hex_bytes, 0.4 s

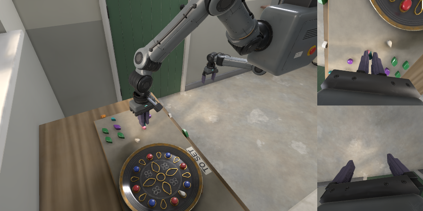R 420 833 1355, 0 100 0, -88 0 -47, 94. L -67 560 571, 0 100 1, -80 0 -59, 13. Base. Camera 1410, 0 64 77, 100 1 0

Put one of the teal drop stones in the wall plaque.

800800800800800800000C548C37FB7FF805BF5E31800800800
